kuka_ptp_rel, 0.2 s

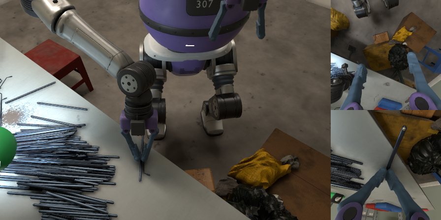R joints 84 36 -105 86 -116 59 -115, 612 -226 18, 39 -3 -92, 9 100 0, 0. L joints 99 15 -83 94 -80 99 -100, 444 21 254, 0 0 -100, 0 100 0, 100. Torso joints 135. Camera 1015 -197 669, -64 5 -76, 9 100 0

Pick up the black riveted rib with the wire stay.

R: PTP_REL {A1 1.04, A2 1.37, A3 -1.72, A4 3.79, A5 -1.05, A6 0.00, A7 2.90}
R: GRIP(0.3)
